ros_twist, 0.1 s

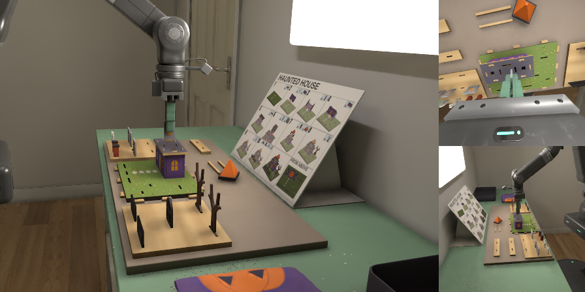R 528 -146 145, 0 0 -100, -26 -97 0, 3. Base. Camera 165 -1072 366, 46 85 -26, 88 -47 4

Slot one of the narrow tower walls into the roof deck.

twist: {linear: {x: -0.003, y: -0.031, z: -0.014}, angular: {x: 0.00, y: 0.07, z: 0.20}}
gripper: {position: 0.000}
cmd_vel: {linear: {x: 0.000, y: 0.000}, angular: {z: 0.00}}
